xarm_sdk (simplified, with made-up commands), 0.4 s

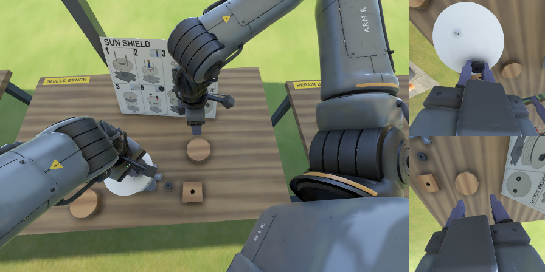R 363 -244 182, 0 0 -100, 62 -78 0, 60. L 420 -25 171, 0 0 -100, 0 -100 0, 26. Camera 193 -47 682, 22 -32 -92, -82 -58 0
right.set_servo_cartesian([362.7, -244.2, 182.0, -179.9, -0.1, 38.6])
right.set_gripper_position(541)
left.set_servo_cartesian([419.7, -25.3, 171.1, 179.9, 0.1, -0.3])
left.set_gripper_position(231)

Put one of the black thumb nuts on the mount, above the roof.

right.set_servo_cartesian([362.9, -244.3, 182.1, -179.9, -0.1, 38.6])
left.set_servo_cartesian([420.6, -24.8, 169.0, 179.9, 0.1, -0.3])
left.set_gripper_position(339)
